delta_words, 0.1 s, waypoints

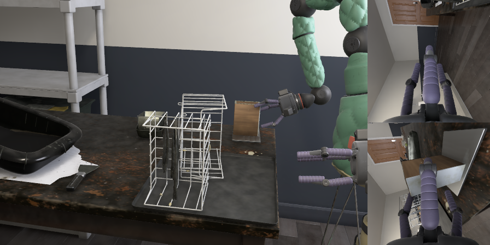R 304 459 1464, -92 37 13, 39 80 45, 88. L 241 319 693, -96 16 25, 26 85 46, 45. Camera 555, 1 32 95, 100 -2 0

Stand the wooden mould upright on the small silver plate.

R right 65 up 26 near 9 tipaway 0 L right 1 near 1 tipaway 0
